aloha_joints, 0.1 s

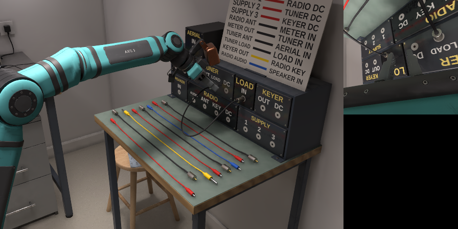R joints -2 19 75 -36 52 54, 979 -67 189, 58 -44 -68, 61 79 1, 27. Camera 15 -841 688, 62 64 -45, 72 -70 -1
[-0.040, 0.329, 1.309, -0.632, 0.912, 0.943, 0.24]

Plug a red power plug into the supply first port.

[-0.037, 0.348, 1.283, -0.729, 1.058, 1.145, 0.24]
